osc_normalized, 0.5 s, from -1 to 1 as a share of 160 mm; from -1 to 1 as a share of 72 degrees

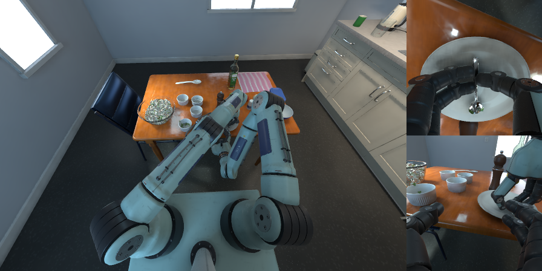R 567 -109 822, 97 14 -21, 15 -99 0, 112, tips 0 -68 176, 15 66 178, -15 66 178. L 691 -213 765, 14 6 -99, -39 92 0, 0, tips 0 13 159, 15 -8 160, -15 -8 160. Camera 42 -4 1576, 56 -3 -82, -5 -100 0

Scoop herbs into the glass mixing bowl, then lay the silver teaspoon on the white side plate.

[0.000, 0.000, 0.000, 0.000, 0.000, 0.000, -0.47, 0.000, 0.000, 0.000, 0.000, 0.000, 0.000, 0.000, 0.000, 0.000, -0.062, 0.044, 0.251, 0.000, 0.000, 0.000, 0.84, 0.000, 0.050, 0.002, 0.000, -0.058, 0.001, 0.000, -0.057, 0.001]
